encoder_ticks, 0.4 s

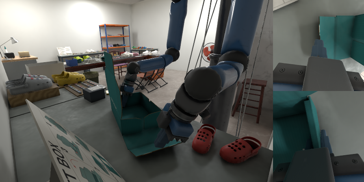R joints -16 1 88 -6 -68 16, 504 -118 27, 36 0 -93, 1 -100 0, 13. L joints 28 5 92 25 -90 -37, 487 329 87, 29 -32 -90, -21 -94 27, 0. Torso joints 780. Base. Camera 654 641 387, -29 -89 -34, -95 32 -4
1869,2054,3046,1980,1277,2233,13,2371,2106,3095,2331,1020,1632,0,780,0,0,2048

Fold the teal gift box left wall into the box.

1870,2054,3035,1980,1292,2233,9,2372,2093,2986,2363,1181,1730,0,779,0,0,2048
